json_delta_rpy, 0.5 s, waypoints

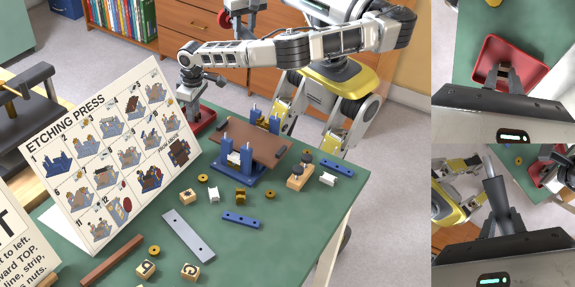R 255 -115 1072, 0 0 -100, 96 -28 0, 31. L 439 -129 861, 0 0 -100, 91 42 0, 23. Base. Camera 1111 743 1761, -48 -55 -68, -75 66 0

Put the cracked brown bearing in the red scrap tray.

{"right": {"position": {"x": -0.2, "y": 0.1, "z": 2.7}, "grip": 0.00}, "left": {"position": {"x": -0.5, "y": 0.7, "z": 7.8}, "grip": 0.32}, "base": {"forward": 0.1, "left": 0.0, "turn_left": 0.0}}
